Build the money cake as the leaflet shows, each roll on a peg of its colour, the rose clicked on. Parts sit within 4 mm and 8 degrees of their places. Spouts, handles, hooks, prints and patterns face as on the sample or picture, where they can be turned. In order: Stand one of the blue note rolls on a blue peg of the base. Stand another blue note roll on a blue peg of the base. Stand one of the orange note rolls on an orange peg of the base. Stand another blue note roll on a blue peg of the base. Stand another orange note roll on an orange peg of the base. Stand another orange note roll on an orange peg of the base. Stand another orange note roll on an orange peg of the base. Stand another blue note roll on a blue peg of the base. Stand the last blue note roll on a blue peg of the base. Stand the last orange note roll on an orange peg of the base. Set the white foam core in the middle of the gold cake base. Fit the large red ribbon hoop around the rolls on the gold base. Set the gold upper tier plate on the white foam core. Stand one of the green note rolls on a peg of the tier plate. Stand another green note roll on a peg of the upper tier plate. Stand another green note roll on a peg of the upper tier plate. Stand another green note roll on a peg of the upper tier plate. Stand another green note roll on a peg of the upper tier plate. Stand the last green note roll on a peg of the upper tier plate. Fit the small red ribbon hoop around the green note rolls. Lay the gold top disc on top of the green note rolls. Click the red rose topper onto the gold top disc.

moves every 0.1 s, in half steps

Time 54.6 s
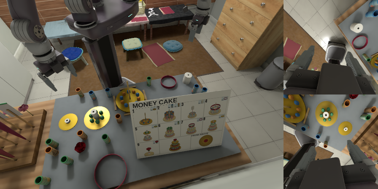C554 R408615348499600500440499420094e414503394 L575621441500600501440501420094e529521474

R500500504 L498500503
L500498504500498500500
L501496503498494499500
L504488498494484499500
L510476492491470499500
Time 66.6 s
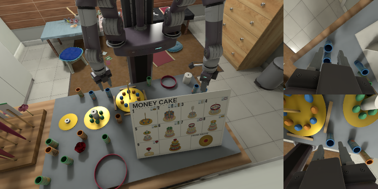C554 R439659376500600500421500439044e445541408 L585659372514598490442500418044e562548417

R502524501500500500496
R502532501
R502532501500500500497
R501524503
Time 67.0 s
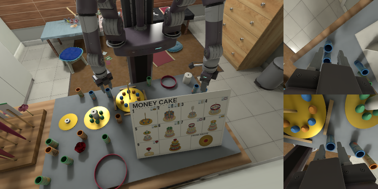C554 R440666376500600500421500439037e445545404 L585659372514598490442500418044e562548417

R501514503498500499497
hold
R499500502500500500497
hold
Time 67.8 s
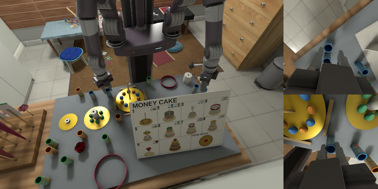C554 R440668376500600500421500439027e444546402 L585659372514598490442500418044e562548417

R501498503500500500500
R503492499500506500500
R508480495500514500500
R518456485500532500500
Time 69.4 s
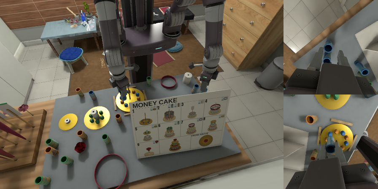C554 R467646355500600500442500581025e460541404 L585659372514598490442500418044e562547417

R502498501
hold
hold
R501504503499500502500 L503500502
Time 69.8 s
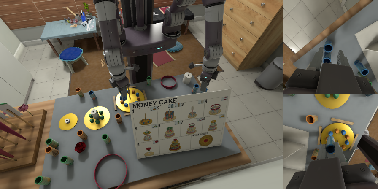C554 R468646354500600500442500582025e460541404 L585659372514598490442500418044e562547417

R501512503 L507502504
R501526503499500502500 L509508505500502500500
R499540502 L510514504500502500497
R499554502 L508518502
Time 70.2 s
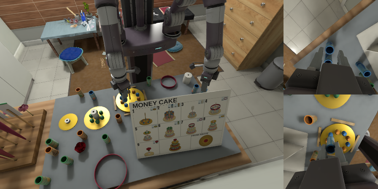C554 R468651355499600500442500582025e461543401 L586661373514599490442500419040e564549416

R499558502 L505520503500500500497
R501550503 L502520504
R501540503 L501518503500500500497
R499526502 L501512503
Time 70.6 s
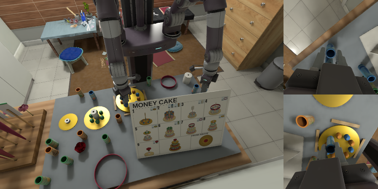C554 R468663355499600500442500582025e462549396 L587666373514599490442500419034e565552414

R499514502499500502511 L499508502497500501497
R499504502
R499500502500500500500 L499500502500500500497
hold
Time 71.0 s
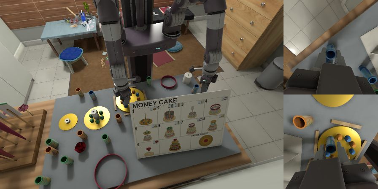C554 R468665355499600499442500582036e462551394 L587667373513599489442499419028e565552414

R499498502 L499498502500500500497
hold
R499496502 L501496503
R496488502500498500500 L501492503
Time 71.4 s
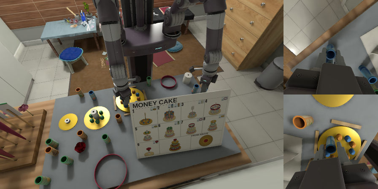C554 R468665355499600500442500582036e462551394 L587667373513599489442499419027e565552414

R488478500498492499500 L499482502500500500497
R469460497498480499500 L494456501500502500496
R446448492498466496500 L486430501500502500508
R421456491498450496500 L465410504500502500500
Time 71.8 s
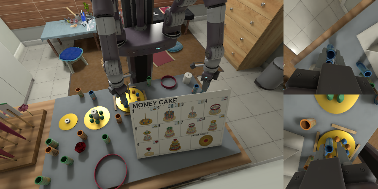C554 R462657354501600498431501573036e457546398 L586659373513598489441499419025e563547418

R402472491495436497508 L437404506500504500500
R394488496495428497500 L408420509502508501500
R391496501494426499500 L383442510502510501500
R395500510493426500500 L369468511502510501500
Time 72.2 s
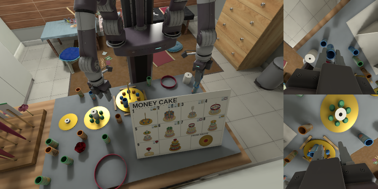C554 R440654352505600496405506531044e445545400 L568642374514598488437500422025e552537428

R396500520491424499500 L361488513502512501500
R401500531491426499500 L360498514501512503500
R405500540490426501500 L360500514501512503500
R409498552489426503500 L361500516501512503500
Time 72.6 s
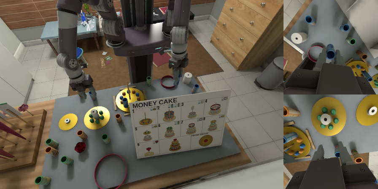C554 R419654357509599494403507477044e433545403 L539641375513598488431500427025e539535431

R411498560489426503500 L362502514501512503500
R416500568489428503500 L360502514501512503500
R422502569489432503500 L360500514501512503500
R438508563491442504500 L360500514501512503500
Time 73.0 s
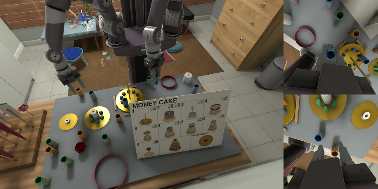C554 R401654371513599491428503431044e423545411 L510641377512598487425501434025e525538430

R453516549493456503500 L362502514501512503500
R473522533496472502500 L368502512501512503500
R487522518497486501500 L375502512501510503500
R496512507499496502500 L397510511501508503500
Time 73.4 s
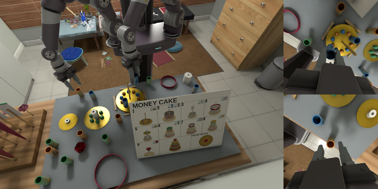C554 R394658378514598490446499416044e417548414 L482641379511598486420501440025e511544429

R501504503 L422518508498508503500
L455524505
L479522504499502502500
L493514503
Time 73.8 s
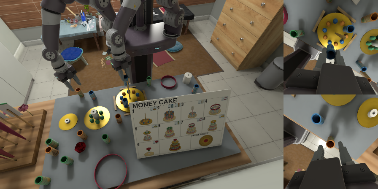C554 R394659378514599490446499416044e417548413 L471645379510598485418500442025e504549428

hold
L501500503
hold
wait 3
R503496502
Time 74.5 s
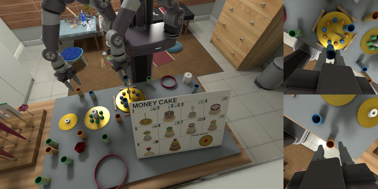C554 R394659378514599490446499416044e417548413 L470646380510598485418499443025e504549428

hold
hold
hold
R502506501 L504498500
R503512502 L508498498
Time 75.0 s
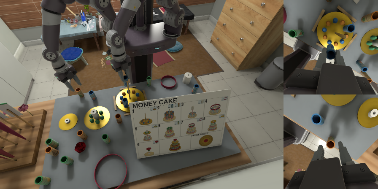C554 R394660378514599490446499416044e417548413 L471646379510598485418499442025e504549428

R503514502 L509504496
R503514502 L509510496501500498500
R502516501500502500500 L507526500
R501516503500502500497 L504540500
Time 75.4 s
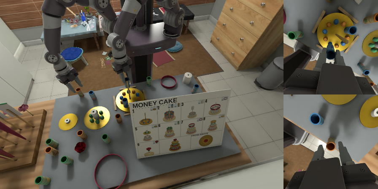C554 R394663378514599490445500417044e416550412 L472650379511598486418501442025e504551427

R501518503 L502550501
R502518504500500500497 L502552501
R503512502 L501550503
R502506501499500502497 L502538501
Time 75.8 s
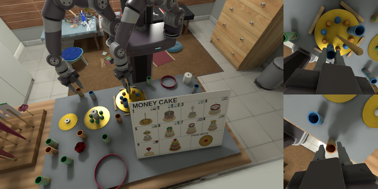C554 R395667378514599490445500417035e414553411 L472661378511598486418501442026e501557423

R502502501 L503524502
R502502501500500500497 L503514502499500502510
hold
R501500503500500500497
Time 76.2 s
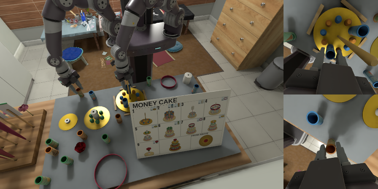C554 R395668378514599490445500417032e414553410 L472664378510598486418500443036e500559422

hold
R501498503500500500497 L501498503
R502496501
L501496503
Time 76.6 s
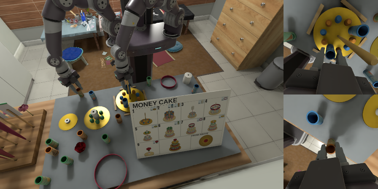C554 R394668378514599490445500416027e414553410 L472664378510598486418500443036e500559422

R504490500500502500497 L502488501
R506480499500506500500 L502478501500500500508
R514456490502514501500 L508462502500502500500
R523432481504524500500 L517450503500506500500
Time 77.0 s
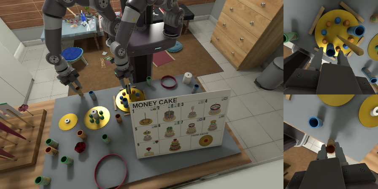C554 R396662376513599490439500421026e417550411 L473658378510598486418500443044e502556424

R538410472507538500500 L541456506500514500500
R549402462509550501500 L569474510502522501500
R558416456509560501500 L598490509502532501500
R563440452509568501500 L617496504503538499500
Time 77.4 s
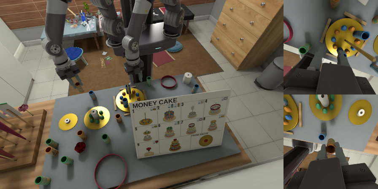C554 R405645369509599492417503444026e429540414 L486654380507599485410499457044e511547426

R565468451509570501500e525492494 L626498498501542498500e567464494
R568486455509570501500 L627498489501544498500
R569498460508570502500 L622498477500544500500
R570500463505570503500 L619498463500544500500
